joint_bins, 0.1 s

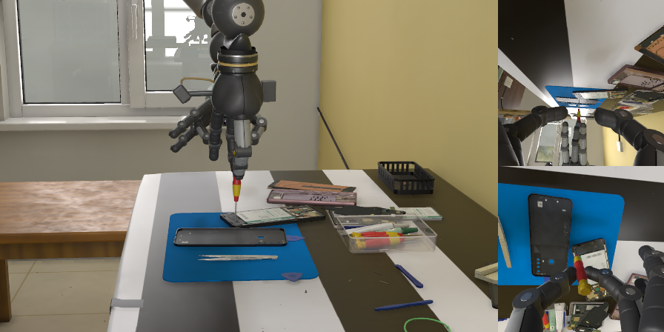R joints 81 8 -106 110 -72 -15 91, 354 42 801, 0 9 -100, -17 98 9, 5, tips 0 -13 144, 23 78 145, 0 11 146, -23 78 145. L joints 73 81 -115 112 -31 24 -64, 348 270 788, 0 -71 -71, 100 0 0, 29, tips 0 24 129, 23 -102 129, 0 -23 131, -23 -103 129. Torso joints 724. Base. Camera 322 -1054 1051, 4 97 -22, 100 -4 0

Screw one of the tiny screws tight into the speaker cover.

129 127 127 131 126 124 169 0 128 128 128 128 128 128 128 128 128 128 128 128 128 128 128 128 128 128 128 59 128 128 128 128 128 128 128 128 128 128 128 128 127 128 128 128
